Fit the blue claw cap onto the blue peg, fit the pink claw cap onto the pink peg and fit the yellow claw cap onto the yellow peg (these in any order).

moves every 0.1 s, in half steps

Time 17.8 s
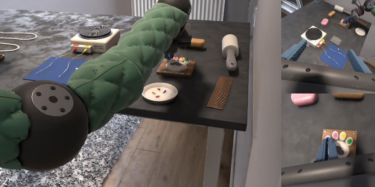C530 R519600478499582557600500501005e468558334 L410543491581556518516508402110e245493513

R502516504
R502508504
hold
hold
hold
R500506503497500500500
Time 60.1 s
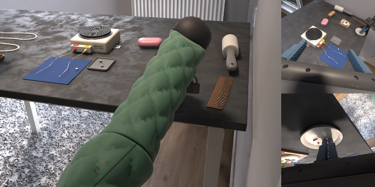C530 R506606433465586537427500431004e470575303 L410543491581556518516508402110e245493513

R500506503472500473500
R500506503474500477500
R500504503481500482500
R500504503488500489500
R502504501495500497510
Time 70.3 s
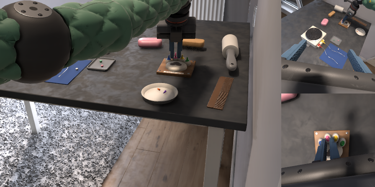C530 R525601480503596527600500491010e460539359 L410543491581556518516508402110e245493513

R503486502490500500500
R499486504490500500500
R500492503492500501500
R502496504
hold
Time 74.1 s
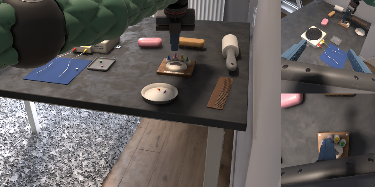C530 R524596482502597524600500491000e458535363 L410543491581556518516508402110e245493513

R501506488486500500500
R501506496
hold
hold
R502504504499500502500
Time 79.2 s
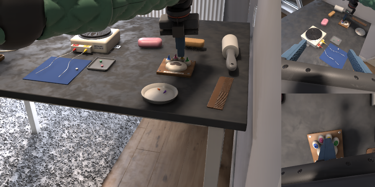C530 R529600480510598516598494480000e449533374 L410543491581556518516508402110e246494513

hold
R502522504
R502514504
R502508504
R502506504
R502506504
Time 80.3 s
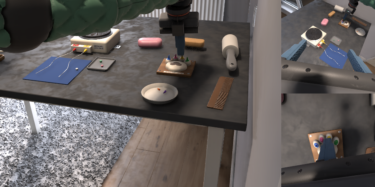C530 R529598480510598516598494480000e452533371 L410543491581556518516508402110e245493513

R501466484514498498540e588518388
R498466474519498497540e589534369
R498464464525500496537e585540357
R494464459529500496500
R491468450533498494500
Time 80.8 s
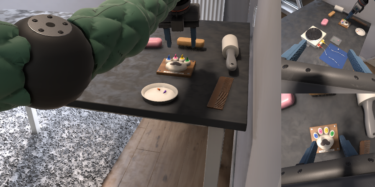C530 R528588471514593535598494479060e471539341 L410543491581556518516508402110e245493513

R492478453532498496500
R494486467527498497500
R497496483518498498500
R497500493511498498500 L501506506
hold
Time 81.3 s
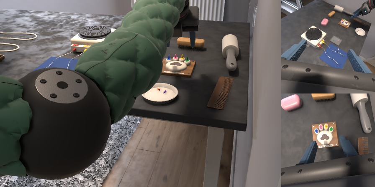C530 R526584464516584551598494479060e478547320 L410543491581556518516508402110e245493513

R502504501
hold
R502504501
hold
L502504501
R500504503
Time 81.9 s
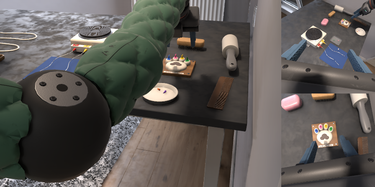C530 R527584464516584552598494479060e478547319 L410543491581556518516508402110e245493513

hold
hold
hold
hold
hold
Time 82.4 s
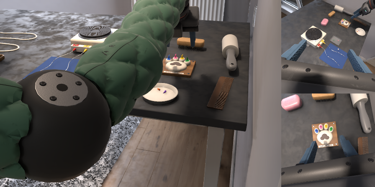C530 R526584464516584552598494479060e478547319 L410543491581556518516508402110e245493513

hold
hold
hold
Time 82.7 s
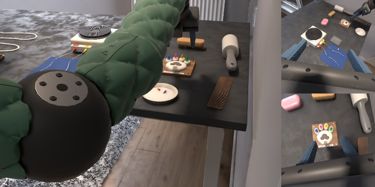C530 R526584464516584552598494479060e478547319 L410543491581556518516508402110e245493513

R500504503
L500504503
done
